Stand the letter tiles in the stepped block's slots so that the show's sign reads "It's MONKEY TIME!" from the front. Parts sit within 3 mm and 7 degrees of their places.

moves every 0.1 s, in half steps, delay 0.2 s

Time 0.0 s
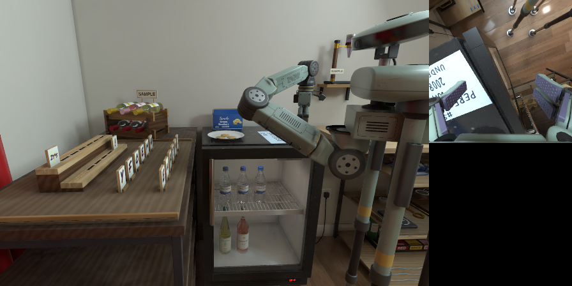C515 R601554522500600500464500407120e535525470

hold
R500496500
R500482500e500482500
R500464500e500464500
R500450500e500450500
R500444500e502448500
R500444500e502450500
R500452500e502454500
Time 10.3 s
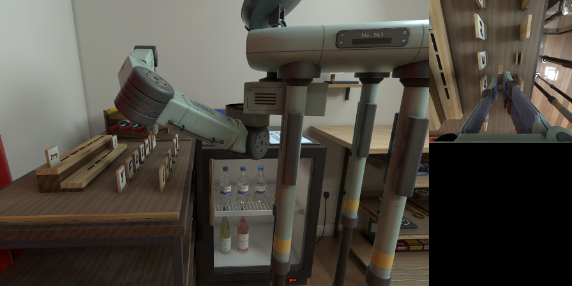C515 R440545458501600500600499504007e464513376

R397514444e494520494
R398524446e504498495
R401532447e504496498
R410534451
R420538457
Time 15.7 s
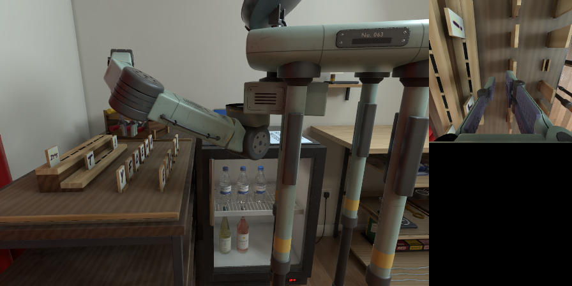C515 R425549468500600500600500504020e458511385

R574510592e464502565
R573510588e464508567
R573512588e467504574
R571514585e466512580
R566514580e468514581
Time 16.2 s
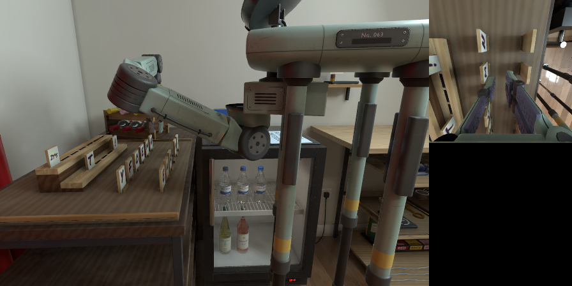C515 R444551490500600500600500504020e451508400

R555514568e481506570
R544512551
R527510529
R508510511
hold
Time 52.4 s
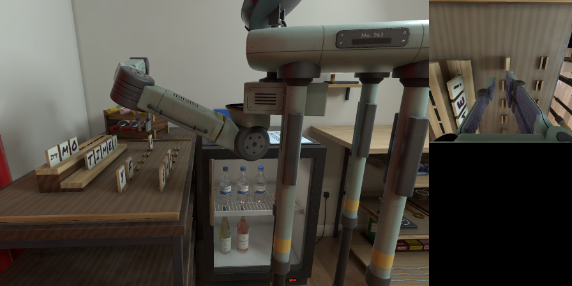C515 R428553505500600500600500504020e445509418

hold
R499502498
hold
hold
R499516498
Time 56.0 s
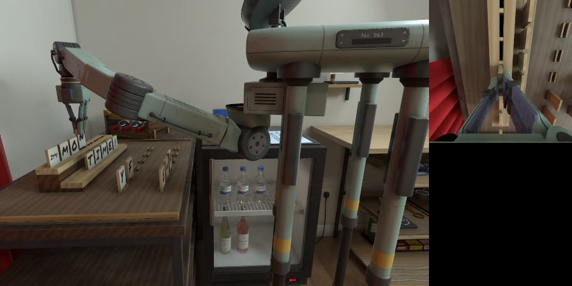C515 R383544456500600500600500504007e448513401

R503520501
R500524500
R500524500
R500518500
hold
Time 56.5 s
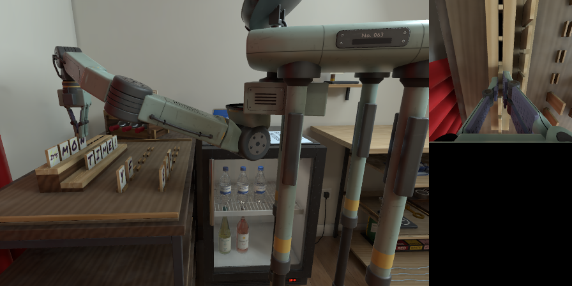C515 R383549457500600500600500504007e448515399

hold
hold
R500502500499500498513
hold
hold
hold
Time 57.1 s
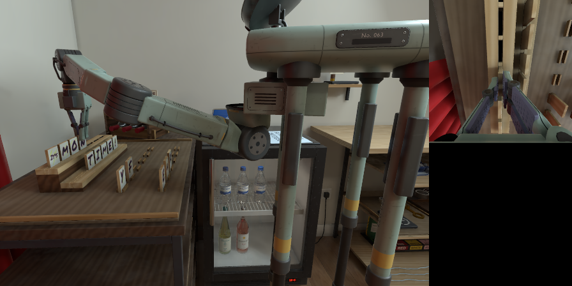C515 R383550456500600500600500504007e448516399

hold
hold
hold
hold
hold
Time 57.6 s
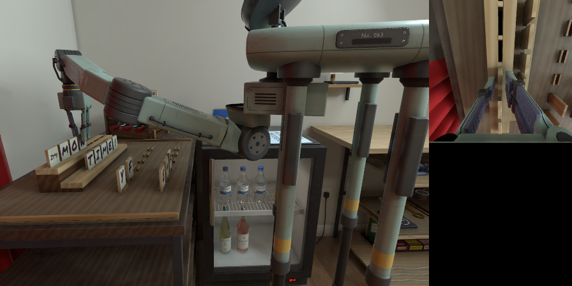C515 R383550457500600500600500504020e448516399

hold
R500476500
R503454501
R522450499
R546464496
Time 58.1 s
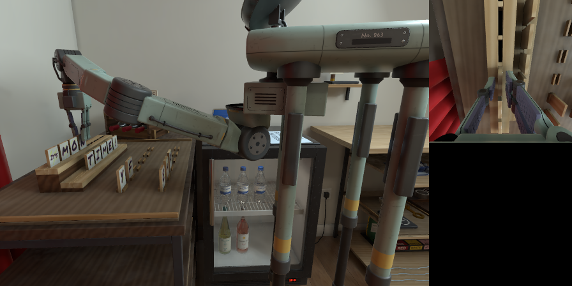C515 R383549456501600500600499504020e448515400

R569478492
R587488492
R602502491502500499500
R612510489
R617516489
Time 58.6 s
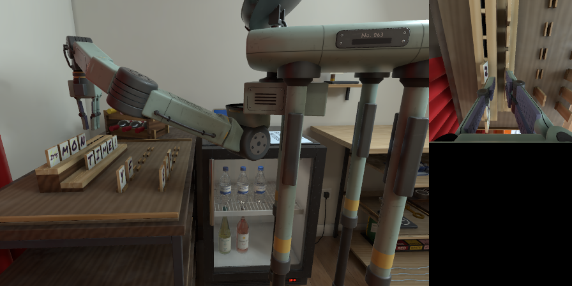C515 R399540455500600500600500504020e456510389

R615518490
R613522491
R615526490
R613526491
R611528490
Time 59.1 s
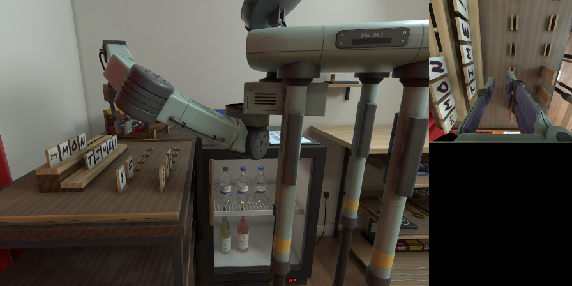C515 R425544453499600500600501504020e465511376

R609530491e543504461
R600530492
R582526492
R565522494
R538518498
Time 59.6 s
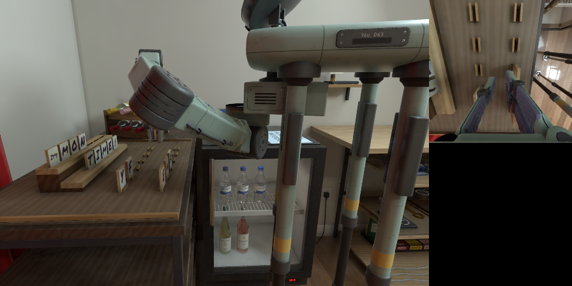C515 R452551450499600500600501504020e476512366

R513512500
hold
hold
hold
R498518501
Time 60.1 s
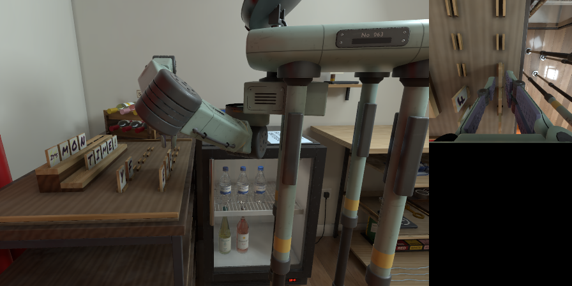C515 R461555450500600500600500504020e479513363

R498534501
R500540500
R500532500500502500480
R500522500
R500512500
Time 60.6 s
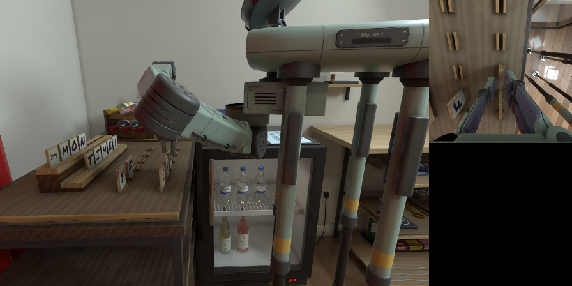C515 R461561450500600500600500504020e478516362

hold
hold
R500478500
R496456502
R475444509
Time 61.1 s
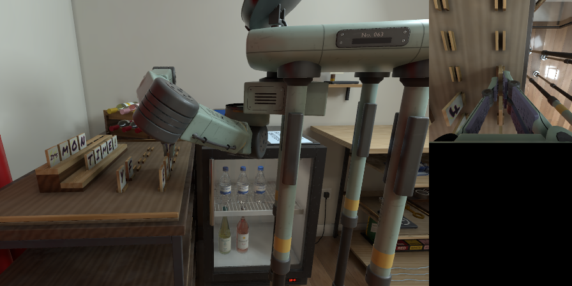C515 R461563450500600500600500503007e478517362

R449448516
R425454525
R411460530
R399462532499498503500
R393468533
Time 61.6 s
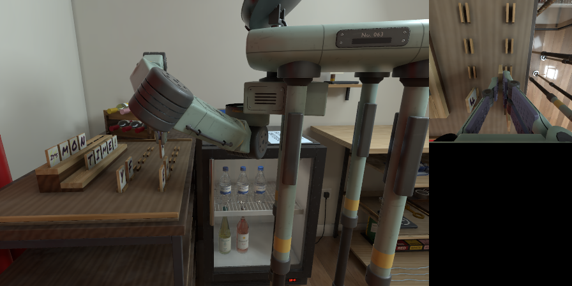C515 R452551453501600500600499503007e474512367

R389474535
R389478535
R388482533
R387484531
R387490531
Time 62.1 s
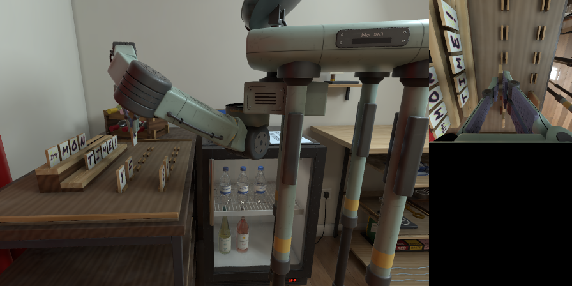C515 R426543461501600500600499504007e461508382

R389494530
R392502527
R398508521
R410514514
R431516507
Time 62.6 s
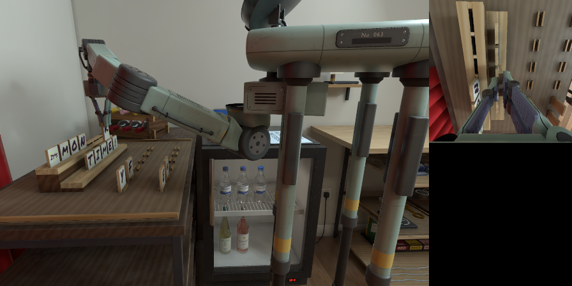C515 R397541469501600500600499504007e450509402

R460516501
R482514501
R497510499
hold
hold
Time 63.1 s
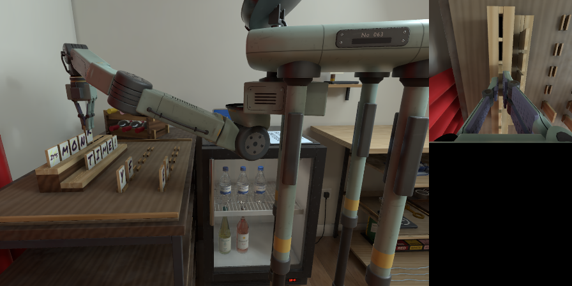C515 R383544471500600500600500504007e445512412

hold
R500506500
R500512500
R500520500
R500524500
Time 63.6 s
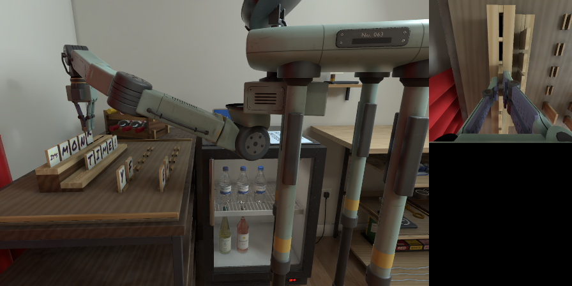C515 R383546471500600500600500504007e445513411

R500522500
R500516500
hold
hold
R500502500500500500513
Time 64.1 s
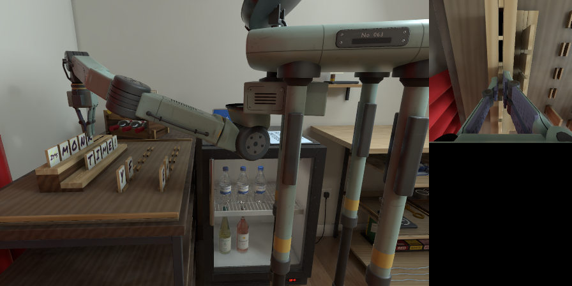C515 R383550471500600500600500504007e444514410

hold
hold
hold
hold
hold
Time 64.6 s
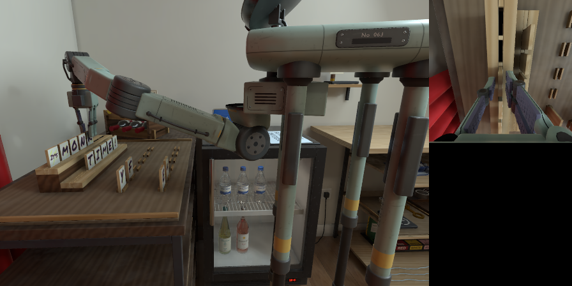C515 R383550471500600500600500504020e444515409

hold
hold
R500476500
R504456498
R517448489
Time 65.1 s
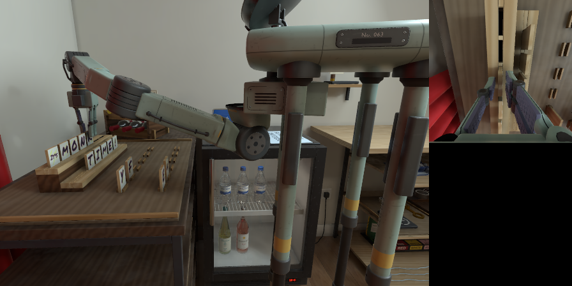C515 R383550470500600500600500504020e444515409

R535460477
R553474463
R567482452
R580492441
R587500435
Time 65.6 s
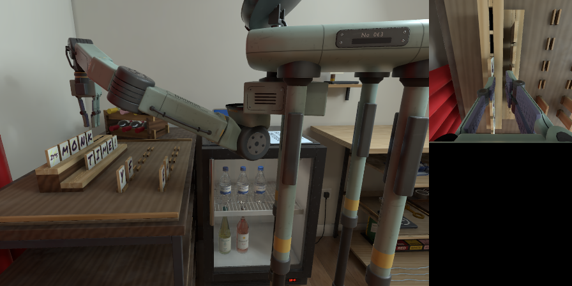C515 R393539464499600500600501504020e450509401

R592508430
R593512432
R593514432e568506416
R594518429e573510417
R594520429
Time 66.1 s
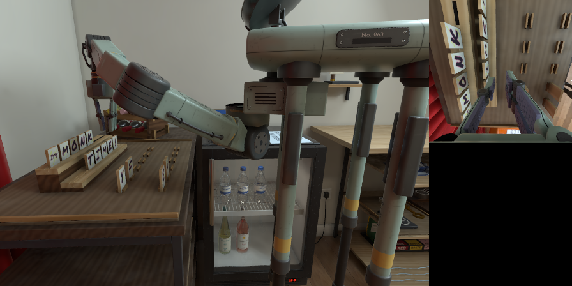C515 R415541447499600500600501504020e466509377

R592522430
R592522430
R590522431e586528436
R594524429e611512440
R588526432e614510450
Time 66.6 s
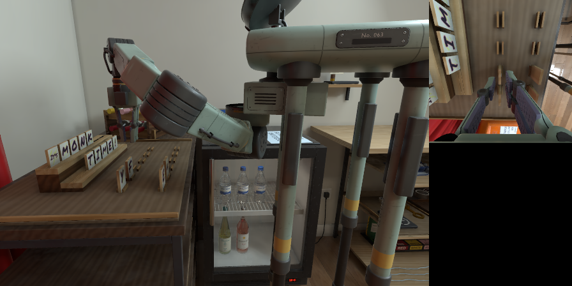C515 R436546431499600500600501504020e482514361

R584526437e617510460
R578526442e615508470
R565522451e598512479
R550518462e580508489
R529516478e554496498
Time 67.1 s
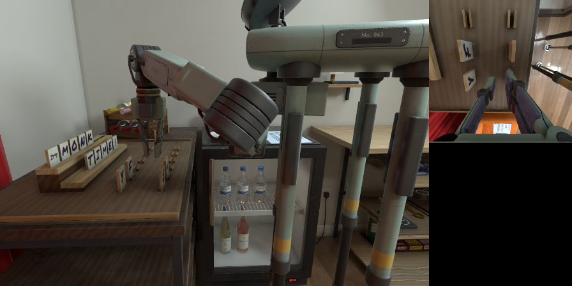C515 R457552415499600500600501504020e511517349

R510512493e530484504
hold
hold
hold
hold
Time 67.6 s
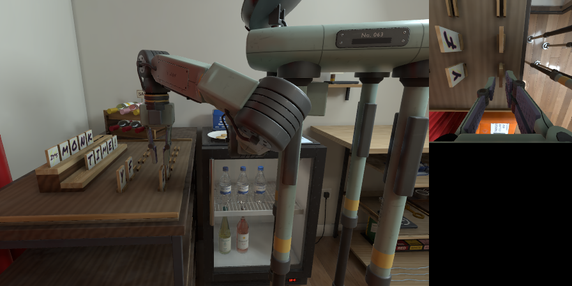C515 R462555411500600500600500504020e523517348

R502516499
R501532497
R501538497
R500532500500500500480
R500522500
R500512500
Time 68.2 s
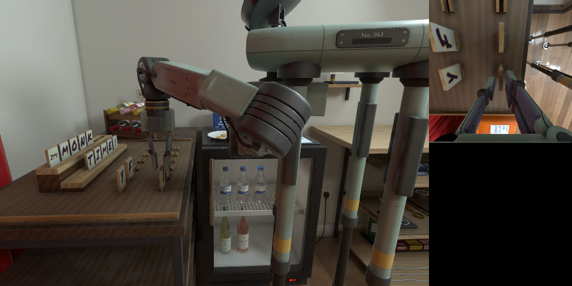C515 R462560411500600500600500504020e523519347

R500504500
hold
hold
hold
hold
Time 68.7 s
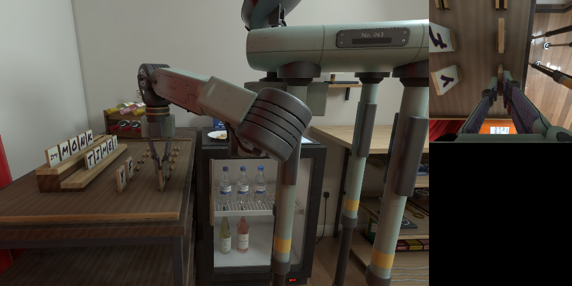C515 R462563411500600500600500504007e523521346

R500478500
R497456504
R484444517
R469452535e453450523
R452458553e417458527
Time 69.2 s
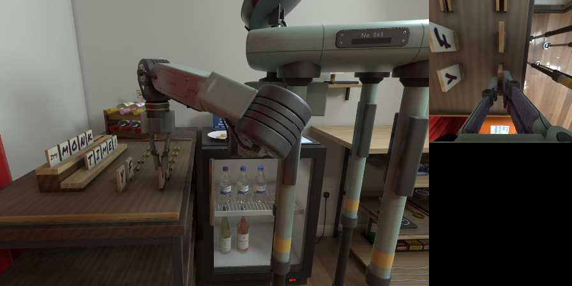C515 R462559411500600500600500504007e523519347

R442464565e390480528
R432468575e371492535
R426472581e373492546
R424474586e372494558
R424480586e385494564
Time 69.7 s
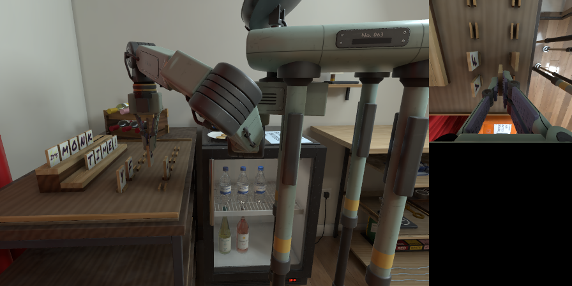C515 R448548426501600500600499504007e494511356

R423484585
R420486584
R420488584
R417490586
R418492583
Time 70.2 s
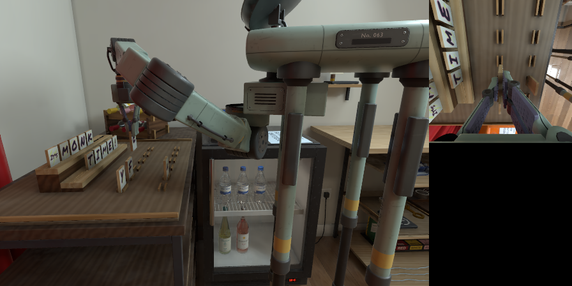C515 R431543446501600500600499504007e473507371

R417494579
R414494581
R415498578
R415500573
R413504565
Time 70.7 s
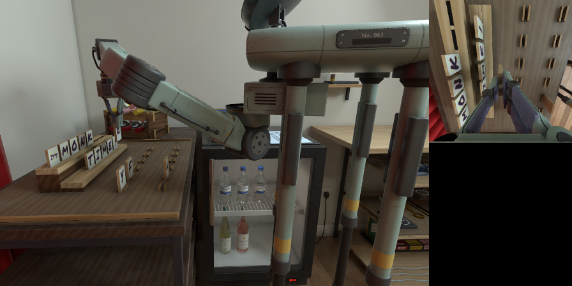C515 R410541467501600500600499504007e456505394

R416508555
R424512541
R434512522
R448514505
R469514497
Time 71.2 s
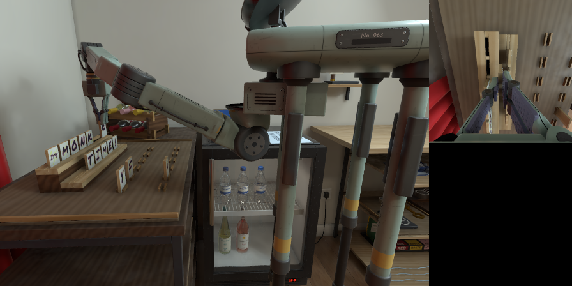C515 R389542483501600500600499504007e446508419

R486514496
hold
hold
hold
hold
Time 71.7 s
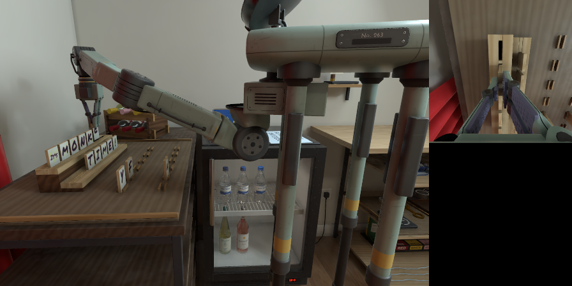C515 R382544484500600500600500504007e444510423

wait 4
R498506501
R498512501
R500520500
R500524500
R500522500
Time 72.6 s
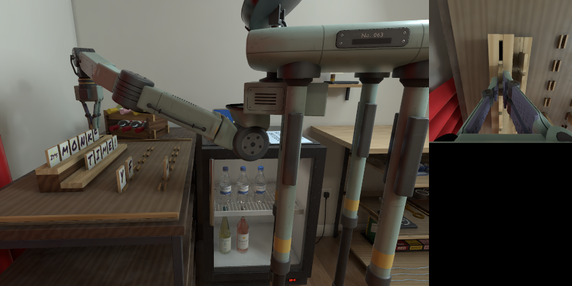C515 R382546484500600500600500504007e443511423

R500516500
hold
hold
R500504500499500498500
hold
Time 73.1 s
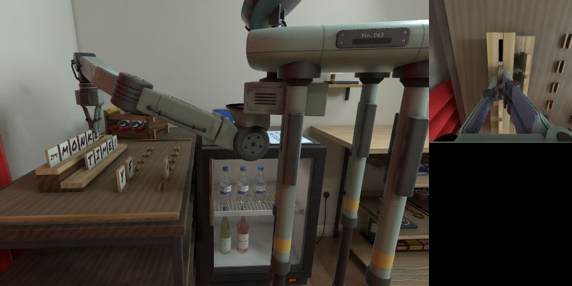C515 R382550484500600500600500504007e443513421

hold
R500500500500500500500
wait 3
R500500500500500500513
R500502500
hold
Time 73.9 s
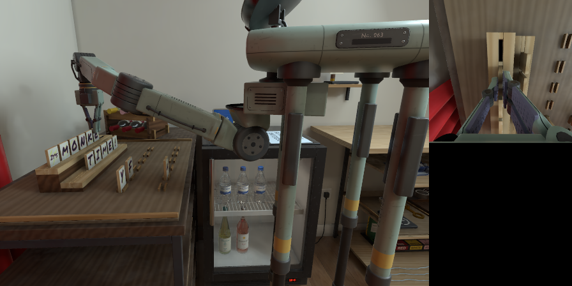C515 R382550484500600500600500504007e443513422

R500502500
hold
hold
hold
R500478500
R503456496
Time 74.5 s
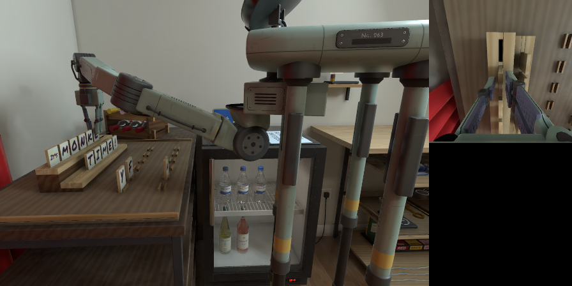C515 R382550484500600500600500504020e443513421

R514448483
R524456464
R538472443
R550484428
R558494414
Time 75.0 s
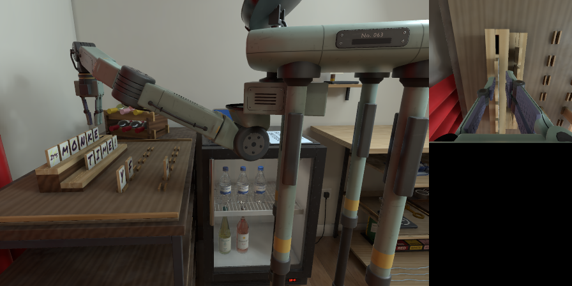C515 R385540479500600500600500504020e445509420

R565502406
R566510403
R567516405
R565520406
R566522403
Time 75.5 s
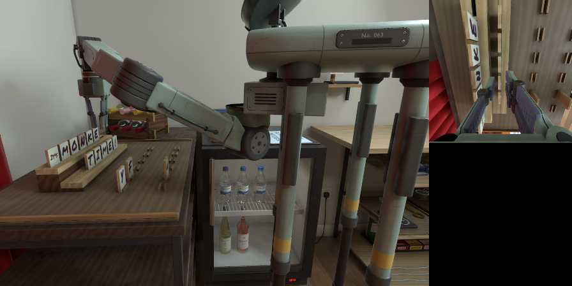C515 R401540457499600500600501504020e456506393

R564522404
R567526405
R567528405
R563528407
R561528410
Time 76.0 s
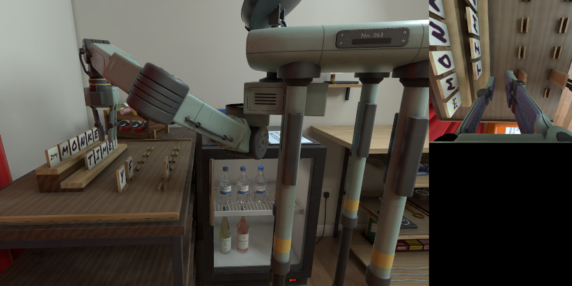C515 R417546433499600500600501504020e473510369

R558530414
R550526428
R539524442
R521518468e537504485
R508512489e521488498
